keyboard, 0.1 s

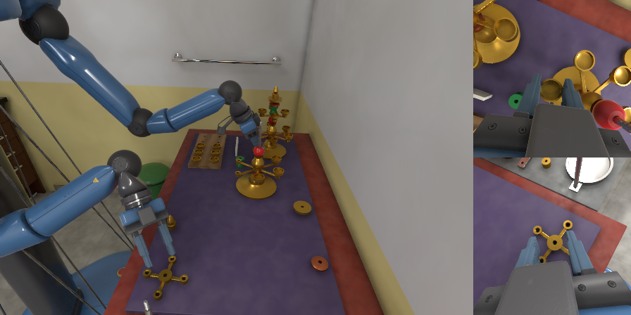R -167 512 381, 40 74 -54, -81 0 -59, 44. L 89 458 804, 47 88 7, 16 0 -99, 34. Base. Camera 596, 1 54 84, 100 -2 0

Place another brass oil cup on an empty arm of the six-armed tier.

L> f2 x10
